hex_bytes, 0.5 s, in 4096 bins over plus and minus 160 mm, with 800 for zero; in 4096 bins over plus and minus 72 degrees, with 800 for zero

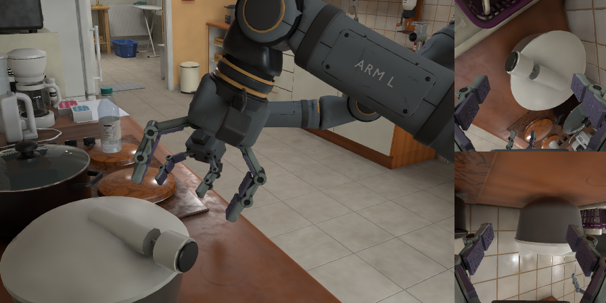R -97 414 822, -45 49 -75, 86 0 -52, 97. L -46 240 445, -41 91 -2, -91 -42 -2, 106. Camera 1371, 1 37 93, 100 -2 0

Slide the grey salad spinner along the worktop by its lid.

8017FD80480080080015E6B892194E8D66B434F000
